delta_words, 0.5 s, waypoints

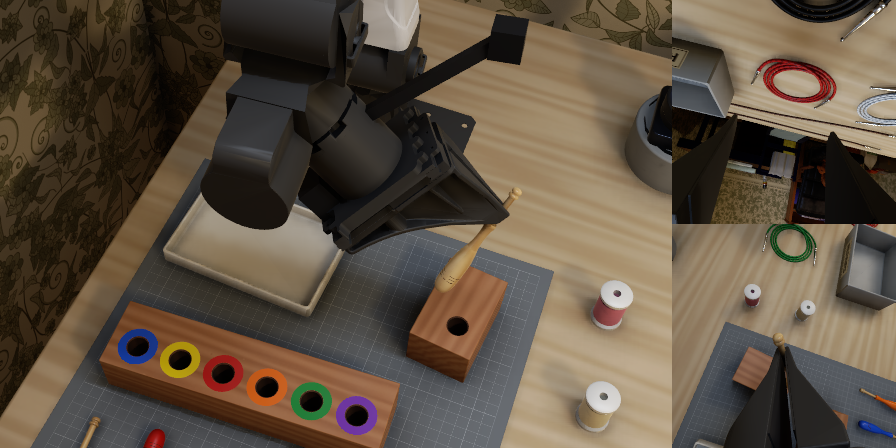R 122 568 409, 65 73 -20, 9 -33 -94, 4. L 519 656 217, -25 78 -58, 94 7 -32, 75. Camera 756, 1 82 57, 100 -1 0

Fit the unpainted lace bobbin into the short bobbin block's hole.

R left 6 down 1 near 13 tipaway 6 cw 12 tipright 15 close 4
